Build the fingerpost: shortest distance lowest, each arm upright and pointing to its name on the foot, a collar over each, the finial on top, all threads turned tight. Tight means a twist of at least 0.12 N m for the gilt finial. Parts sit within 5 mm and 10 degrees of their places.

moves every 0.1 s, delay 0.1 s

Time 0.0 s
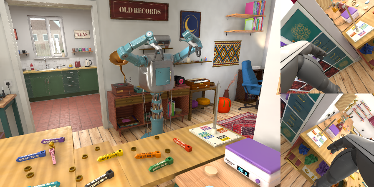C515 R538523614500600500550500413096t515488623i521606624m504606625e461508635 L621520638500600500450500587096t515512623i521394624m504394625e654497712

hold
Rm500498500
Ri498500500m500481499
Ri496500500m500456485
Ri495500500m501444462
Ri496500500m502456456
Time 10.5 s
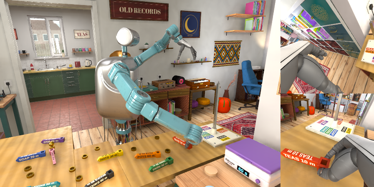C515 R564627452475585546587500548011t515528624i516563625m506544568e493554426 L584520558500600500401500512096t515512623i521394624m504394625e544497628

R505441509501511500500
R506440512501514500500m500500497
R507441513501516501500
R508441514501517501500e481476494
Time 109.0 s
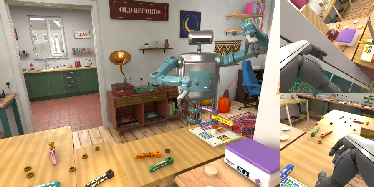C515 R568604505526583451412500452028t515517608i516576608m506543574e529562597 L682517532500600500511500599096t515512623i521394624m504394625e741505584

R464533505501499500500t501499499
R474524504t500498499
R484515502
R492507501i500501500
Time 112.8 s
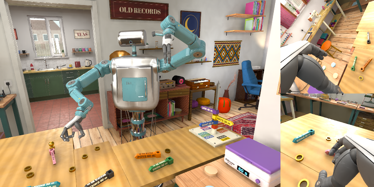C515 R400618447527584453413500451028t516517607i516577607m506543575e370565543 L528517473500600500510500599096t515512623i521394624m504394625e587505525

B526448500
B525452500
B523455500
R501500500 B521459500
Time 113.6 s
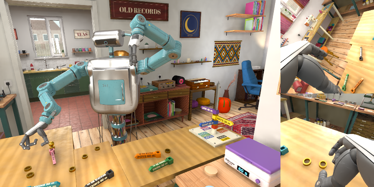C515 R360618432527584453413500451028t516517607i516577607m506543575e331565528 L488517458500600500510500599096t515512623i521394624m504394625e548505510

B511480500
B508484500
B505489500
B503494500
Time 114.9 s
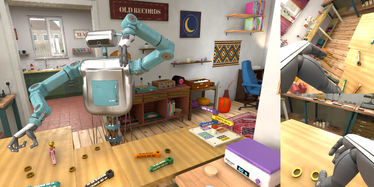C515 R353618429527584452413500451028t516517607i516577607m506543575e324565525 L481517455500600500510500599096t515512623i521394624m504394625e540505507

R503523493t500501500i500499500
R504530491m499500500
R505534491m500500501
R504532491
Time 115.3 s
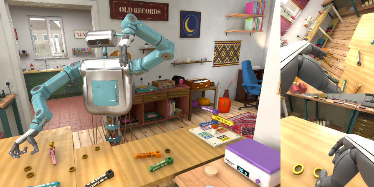C515 R354629426527584453413500451026t516518606i516576607m506543574e330571522 L480517455500600500510500599096t515512623i521394624m504394625e540505507

R504527492e517509492
R503521494t501503500i500497500
R502514496t501505500i501495500
R501509498
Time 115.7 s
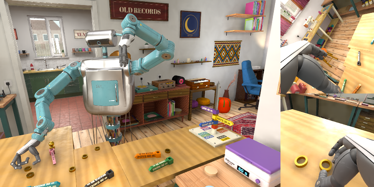C515 R356639423527584453413500451025t516519607i516574607m506543575e337575520 L480517455500600500510500599096t515512623i521394624m504394625e540505507

R500504499i500495501
Ri500496501
Ri500495500
Rt499496500i500495500
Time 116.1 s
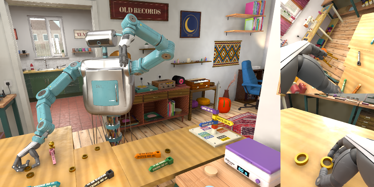C515 R356641422527584453413500451018t517523607i517569608m506543575e337575520 L480517455500600500510500599096t515512623i521394624m504394625e540505507

Ri500495500
Rt500501499i500499499m500500499
R500499500t500506499i500497498m500500497
R500492500t501509498i501495497
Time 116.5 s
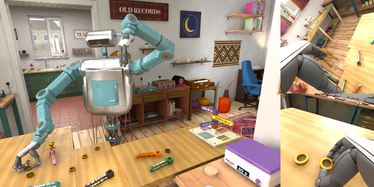C515 R356641423527584453413500451018t517521606i517565608m506543574e337575520 L480517455500600500510500599096t515512623i521394624m504394625e540505507

R500481500t500506499i501495498m500500497
R500465500t500502500i500497499m500500497
R500450500t500501500m500500497e480478501
R501440501500498500500m500500497e479473501
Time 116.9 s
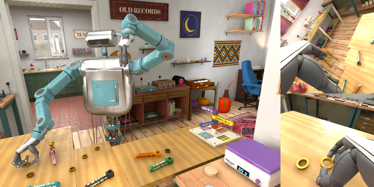C515 R356630423527584452413500451015t517525606i517566608m506544570e331570520 L480517455500600500510500599096t515512623i521394624m504394625e540505507

R502437502500497500500t500502499i501496498m500500497e480472502
R502436502500497500500i501495498m500500497e483472501
R503436503501496500500t500503498m500500497e486472500
R503435503501496500500t500504498i501494497m500500497e489472500
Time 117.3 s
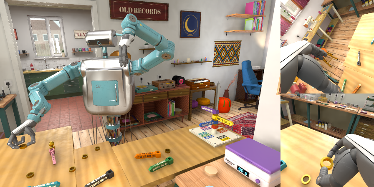C515 R357603424528584453415499448015t517525607i517566608m506544567e324558520 L480517455500600500510500599096t515512623i521394624m504394625e540505507

R503435502500496500500i501493497m500500497e492473498
R503436502500496500500i501494497m500501498e494473497
R503436503500496499500t500500499i501496498e496474497
R503435503500497499500t499500499e499471495
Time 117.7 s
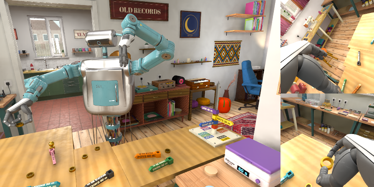C515 R358575425531584455418500443015t517526606i517566608m506544564e321546519 L480517455500600500510500599096t515512623i521394624m504394625e540505507

R503437503500497500500m500500501
R503441502500497500500i500497499
R502448502500497500500
R502462501500497500500
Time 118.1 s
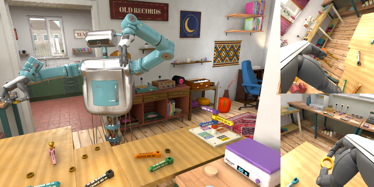C515 R359549426533584457421500439016t517525606i517566607m506544564e322535517 L481517455500600500510500599096t515512623i521394624m504394625e540505507

R501477501
R500489500
hold
hold
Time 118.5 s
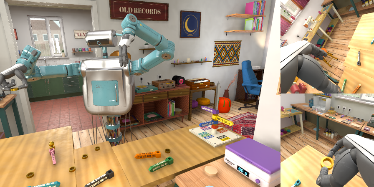C515 R360540427534584457422500437016t516525606i517566607m506544564e323532516 L480517455500600500510500599096t515512623i521394624m504394625e540505507

hold
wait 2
B500501503
B501501510
B502501517
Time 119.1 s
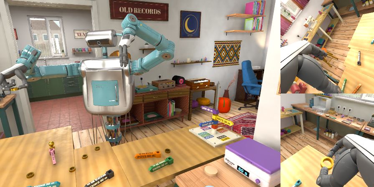C515 R362540426535584458423500436016t516525606i517566607m506544564e324532514 L482517455500600500509500600096t515512623i521394624m504394625e541505508

B503502523
B504503529
B505504536
B505505543
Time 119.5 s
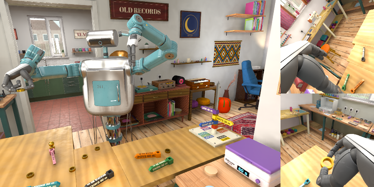C515 R377541418539584461429500430016t516525606i517566607m506544564e331532503 L494517458500600500500500600096t515512623i521394624m504394625e548505516

B505505548
B506505553
B507506558
B508507563
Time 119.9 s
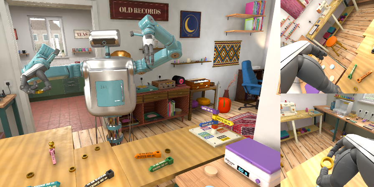C515 R405540407544584468441500419016t516525606i517566607m506544564e347532484 L515517466500600500484500599096t515512623i521394624m504394625e559505532

B508507567
B508507571
B509508574
B509508577
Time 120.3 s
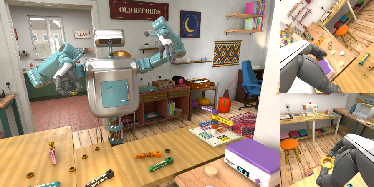C515 R446540401550584478460500408016t516525606i517566607m506544564e372532463 L540517482500600500463500593096t515512623i521394624m504394625e569505556

B509508579
B510509581
B510509582
B510509582
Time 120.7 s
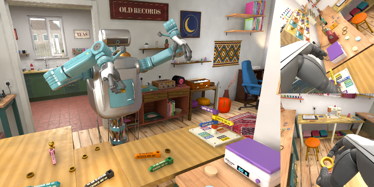C515 R493541405554584491484500401016t516525606i517566607m506544564e406532447 L564517506500600500441500581096t515512623i521394624m504394625e573505585

B509509582
B509509582
B509508581
B510508580
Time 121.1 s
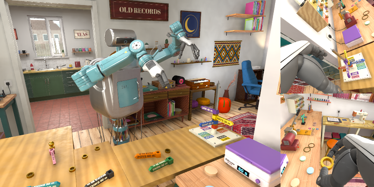C515 R539540421554584505510500400016t516525606i517566607m506544564e444532439 L581517537500600500423500563096t515512623i521394624m504394625e570505615

B509508577
B509508574
B508508571
B508507567
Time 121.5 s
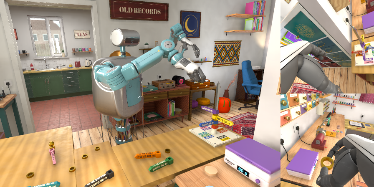C515 R575541444552584518532500405016t516525606i517566607m506544564e479532441 L590517567500600500410500544096t515512623i521394624m504394625e561505641

B508506563
B507506559
B506506553
B506505548
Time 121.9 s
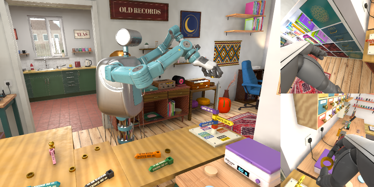C515 R600541469548584527549500413016t516525606i517566607m506544564e506532447 L592517592500600500404500526096t515512623i521394624m504394625e550505660

B505504542
B504504536
B504503530
B503502524
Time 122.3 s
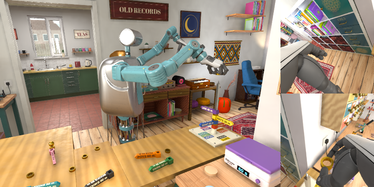C515 R613540486544584532559500419016t516525606i517566607m506544564e522532454 L590517608500600500401500515096t515512623i521394624m504394625e541505670

B502502517
B501501510
hold
hold
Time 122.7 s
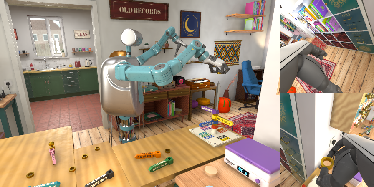C515 R616540492543584534562500421016t516525606i517566607m506544564e526532457 L590517613500600500401500511096t515512623i521394624m504394625e538505673

hold
hold
hold
R501504503
R501508505
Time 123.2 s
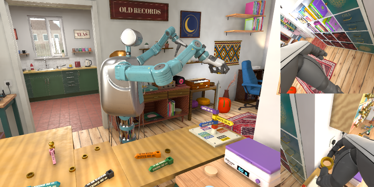C515 R616541492543584534562500421016t516525606i517566607m506544564e526533457 L590517613500600500401500512096t515512623i521394624m504394625e538505673

R502512505
R502513504
R501509502
R500503501
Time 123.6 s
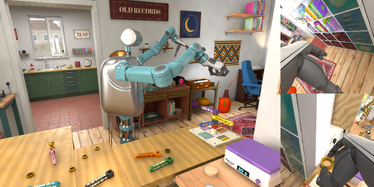C515 R617546494543584534562500421016t516525606i517566607m506544564e527535457 L590517613500600500401500512096t515512623i521394624m504394625e538505673

hold
hold
R499507499
R499515498499500501500
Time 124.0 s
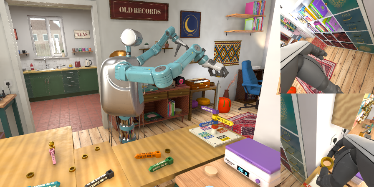C515 R617547494543584534562500421016t516525606i517566607m506544564e526536457 L590517613500600500401500512096t515512623i521394624m504394625e538505673

R500520498
R500520500500500500500
R500519500
R500519499
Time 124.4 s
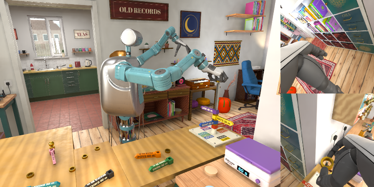C515 R617555494543584533562500421016t516525606i517566607m506544564e525540456 L590517613500600500401500512096t515512623i521394624m504394625e538505673

R500524500
R500531501e495511497
R500542500
R500550499
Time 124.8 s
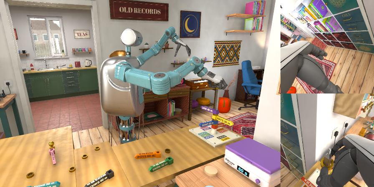C515 R617569494543584533562500421016t516525606i517566607m506544564e523545455 L590517613500600500401500512096t515512623i521394624m504394625e538505673

R499553499
R499552500
R500546500e496517502
R500538500i500498500m500500501
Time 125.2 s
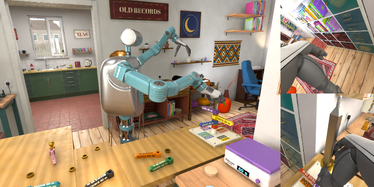C515 R617590493543584533562500421016t516525606i517566607m506544564e521555455 L590517613500600500401500512096t515512623i521394624m504394625e538505673

R500526500i500499500m500500501
R500516500t500499500i500501500m500500499
R500507500t500498500m500500499
Rt500497500i500502499
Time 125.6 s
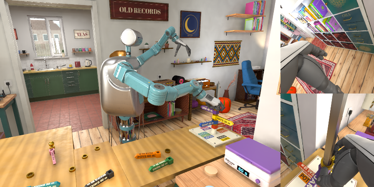C515 R617598493543584533562500421017t516524606i517567608m506544564e520558456 L590517613500600500401500512096t515512623i521394624m504394625e538505673

R499498500t500497500i500503499
R500494500t499494501i499507500m500500502
R500489500t499494501i499508500m500499505
R500488500t500496500m500500506
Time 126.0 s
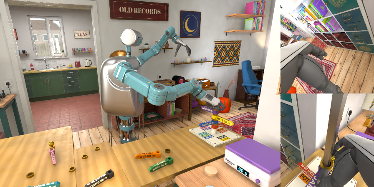C515 R616596494543584533562500421026t516518607i517573607m506544566e520557455 L590517613500600500401500512096t515512623i521394624m504394625e538505673

R500492500m500500506
R500497500m500500505
Rm500500504
hold
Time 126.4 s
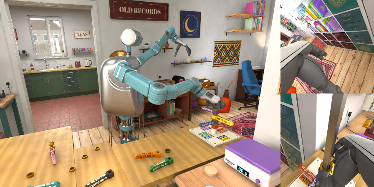C515 R616594494543584533562500421028t517517607i516577607m506544573e520557455 L590517613500600500401500512096t515512623i521394624m504394625e538505673

hold
Rt500498504i499503506
Rt503491512i498512514
Rt500481517i499522516
Rt498476513i500524510
Rt498480505
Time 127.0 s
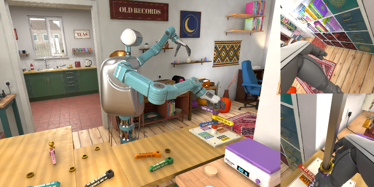C515 R616594493543584533562500421050t518504621i514594623m506544574e520557455 L590517613500600500401500512096t515512623i521394624m504394625e538505673

Rt499488500i501507500
Rt499495499
hold
R499499499t499507501i500498501
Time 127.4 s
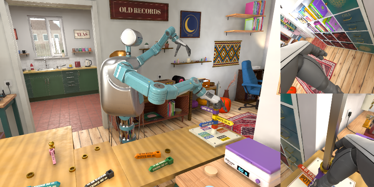C515 R616594493543584533562500421071t516488623i515604624m506544574e520557455 L590517613500600500401500512096t515512623i521394624m504394625e538505673

R495496496t500512501i500493501
R489491491t500511501i500487501
R479486483500499500500t500512500i500487500
R470484475500498500500t500512500i500489500e468486475
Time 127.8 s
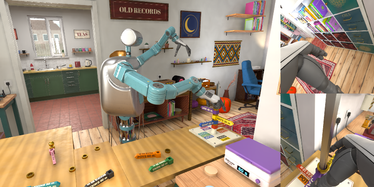C515 R613591491543584533562500421055t515499624i515594626m506544574e516555451 L590517613500600500401500512096t515512623i521394624m504394625e538505673

R464492464501495500500t500512500i500489500e455484470
R463502456501491500500t500502500i500498500e446484471
R463511452501488500500t500505500i500495500m500500499
R465514451501487499500t500501500i500498500m500500501
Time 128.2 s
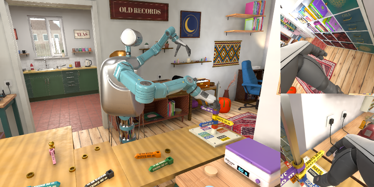C515 R599589474540584538569500428040t515509624i515584625m506544574e495548438 L590517613500600500401500512096t515512623i521394624m504394625e538505673

R465518452501488499500t500504500i500495500
R463519453501490499500t500503500i500495500
R461520455501492499500t500504500
R459520459502494499500t500499500i500499500
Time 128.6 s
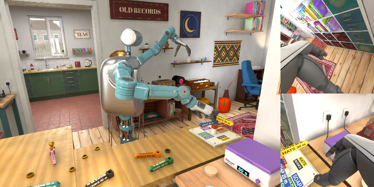C515 R584597453534583545580500440034t515513624i515579626m506544575e476541433 L590517613500600500401500512096t515512623i521394624m504394625e538505673

R458520464t500505499i500494499m500500499
R459519469501500499500t500501500i499500500
R455520474501503499500t500504500i500496500
R450523478501508499500t500500501i500503500
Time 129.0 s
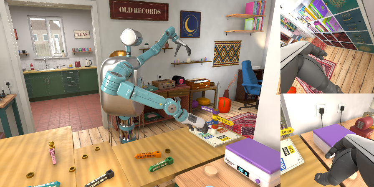C515 R567605438534581548582500442029t515516624i515576625m506544574e464534433 L590517613500600500401500512096t515512623i521394624m504394625e538505673

R458519486501509499500m500500501
R475512494501506499500t500499500
R486508499501505500500i500501500
R489506500500504501500
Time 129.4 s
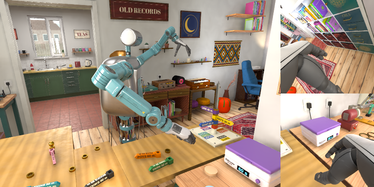C515 R552612432540580545575500434030t515516625i515578625m506544575e459529434 L590517613500600500401500512096t515512623i521394624m504394625e538505673

R488506500500505501500
R488506500500505500500
R488506499500505499500
R488506498500504500500
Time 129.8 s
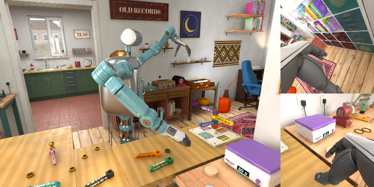C515 R547615431543580542570500429031t515516624i515578625m506544575e460526434 L590517613500600500401500512096t515512623i521394624m504394625e538505673

R488506499500504500500
R481509500500508500500
R467516500501514499500
R464517500501514499500
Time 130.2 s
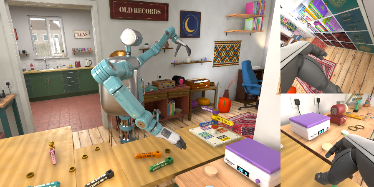C515 R540618430547580538562500422031t515516624i515578625m506544575e459524435 L590517613500600500401500512096t515512623i521394624m504394625e538505673

R473513500500510500500
R485508500500506500500
hold
hold
